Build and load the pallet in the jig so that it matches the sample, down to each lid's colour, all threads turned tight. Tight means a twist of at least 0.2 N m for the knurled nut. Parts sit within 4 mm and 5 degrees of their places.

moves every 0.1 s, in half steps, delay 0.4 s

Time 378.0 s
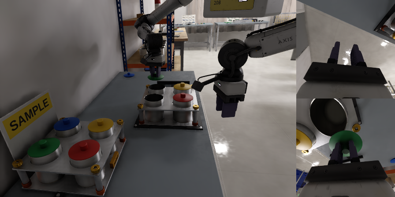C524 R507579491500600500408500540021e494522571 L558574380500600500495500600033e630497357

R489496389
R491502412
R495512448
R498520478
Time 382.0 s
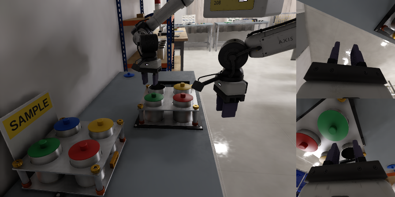C524 R499576460500600500408500540039e491527538 L558574380500600500495500600033e630497357

R463522630
R465522632
R465522632
R463522632
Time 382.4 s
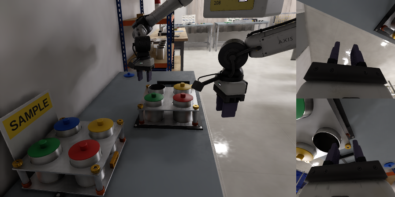C524 R491582490500600500408500540039e492519571 L558574380500600500495500600033e630497357

R463522630
R463522630
R465522632
R463522632
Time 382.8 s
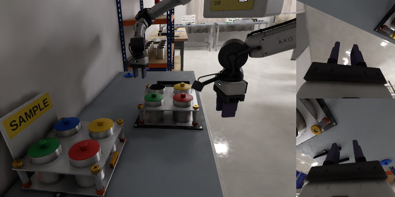C524 R485586514500600500408500540039e495510587 L558574380500600500495500600033e630497357

R463522632
R465522632
R465522632
R465522632
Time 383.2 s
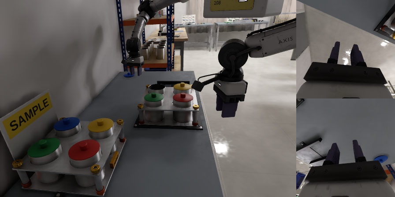C524 R477590542500600500408500540039e501497602 L558574380500600500495500600033e630497357

R463520632
R465522630
R465522630
R465522628
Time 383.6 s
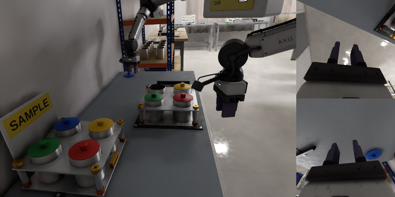C524 R469596572500600500408500540039e505486609 L558574380500600500495500600033e630497357

R467518614
R473514593
R482510562
R492508539
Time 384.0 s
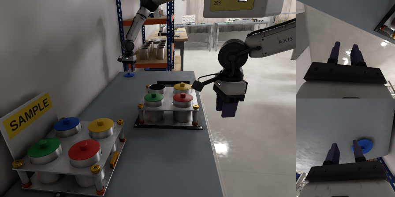C524 R461600600500600500409500540039e506487610 L558574380500600500495500600033e630497357

R496506517
R498502504
hold
hold
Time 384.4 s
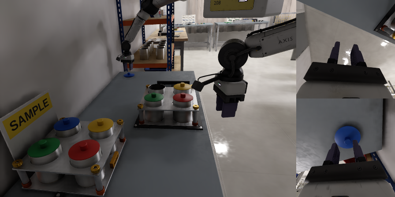C524 R457602614500600500409500540039e507491610 L558574380500600500495500600033e630497357

hold
R500508500
R500520500
R502538498e492534483
R502548498e494546479
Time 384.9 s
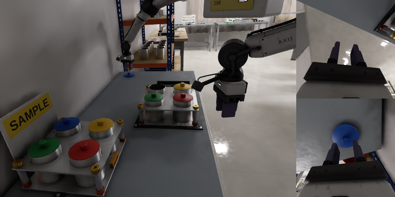C524 R457603615500600500408500540039e507492609 L558574380500600500495500600033e630497357

R498540498
R502528502
R500514502500500500500
hold
